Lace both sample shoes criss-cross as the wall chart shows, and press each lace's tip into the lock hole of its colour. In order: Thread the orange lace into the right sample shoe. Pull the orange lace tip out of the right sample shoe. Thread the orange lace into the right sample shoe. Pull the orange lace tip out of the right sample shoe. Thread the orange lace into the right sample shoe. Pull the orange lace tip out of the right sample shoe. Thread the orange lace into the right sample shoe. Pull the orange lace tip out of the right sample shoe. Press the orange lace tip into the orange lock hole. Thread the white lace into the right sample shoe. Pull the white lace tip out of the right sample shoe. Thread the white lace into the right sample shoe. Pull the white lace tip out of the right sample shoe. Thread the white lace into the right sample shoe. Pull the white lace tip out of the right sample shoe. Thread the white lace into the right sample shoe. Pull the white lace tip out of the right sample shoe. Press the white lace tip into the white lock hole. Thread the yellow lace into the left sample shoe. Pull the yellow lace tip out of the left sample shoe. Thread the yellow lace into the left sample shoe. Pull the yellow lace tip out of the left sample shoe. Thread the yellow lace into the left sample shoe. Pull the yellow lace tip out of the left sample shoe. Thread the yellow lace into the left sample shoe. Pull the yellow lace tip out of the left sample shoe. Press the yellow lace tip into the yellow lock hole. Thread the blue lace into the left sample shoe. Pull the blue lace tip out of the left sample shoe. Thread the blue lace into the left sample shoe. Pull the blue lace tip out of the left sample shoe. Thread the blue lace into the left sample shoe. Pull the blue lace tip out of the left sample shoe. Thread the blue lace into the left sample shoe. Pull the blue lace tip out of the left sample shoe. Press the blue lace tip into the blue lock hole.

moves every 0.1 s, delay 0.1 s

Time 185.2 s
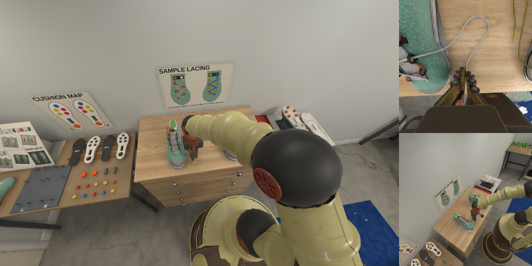C554 R488679347502600504600498506002e533547274

R492475507507534498500e499497494
R493476507507534499500e499497495
R493477508508534500500e498498496
R493478508509535500500
R492479507509534501500
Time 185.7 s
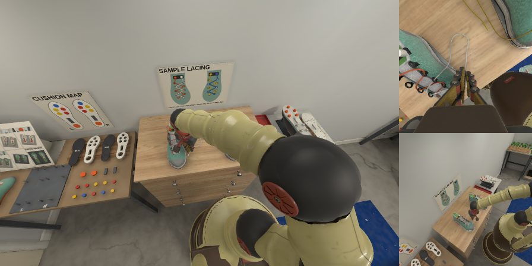C554 R484666351509599514585500448002e534545270

R492482507509534502500
R492482508510534503500
R493483507511534503500
R493483507511533504500
R492483507512532505500
